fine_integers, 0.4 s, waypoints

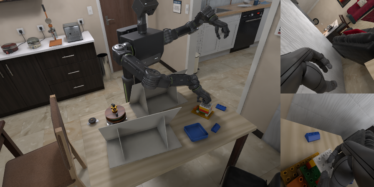R 515 123 80, 0 0 -100, 85 53 0, 12, tips 14 22 91, 14 57 92, 6 37 62, -8 34 55, -18 33 50. L 430 370 450, 34 0 -94, -94 0 -34, 26, tips 12 -20 105, 20 -59 105, 5 -58 105, -9 -34 56, -18 -32 50. Base. Camera 989 -716 817, -67 47 -57, 61 78 -8
51536,12332,7978,15249,27453,-79,1246,1385,2162,9082,1425,5671,9166,550,3664,6243,-807,3375,5545,-1784,3278,4980,43032,37007,45004,-20296,20388,-3608,2633,1221,-1960,10458,2032,-5859,10520,543,-5847,10482,-851,-3386,5557,-1820,-3247,4980,0,0,0

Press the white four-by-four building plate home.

51436,12348,6227,15247,27455,-75,1304,1388,2155,9083,1423,5669,9166,549,3665,6253,-812,3384,5550,-1761,3275,4991,42995,36985,45021,-20288,20386,-3592,2678,1236,-1889,10459,2064,-5930,10516,545,-5841,10484,-854,-3390,5556,-1799,-3238,4975,-2,1,-1
